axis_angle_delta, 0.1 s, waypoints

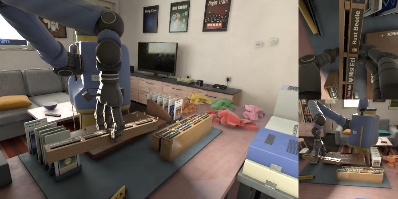R 791 -104 151, 0 0 -100, -97 -24 0, 37, tips 0 -29 176, 15 30 178, -15 30 178. Base. Camera 1341 -219 436, -87 40 -28, 41 91 4

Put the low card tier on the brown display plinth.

position: -0.8 0.4 3.4; rotation: 0.17 -0.98 -0.07 0.3; gripper: 2.3; thumb: 0.0 3.4 -1.6; index: 0.0 -2.8 -1.0; middle: 0.0 -2.8 -1.0
base: 0.0 0.0 0.0
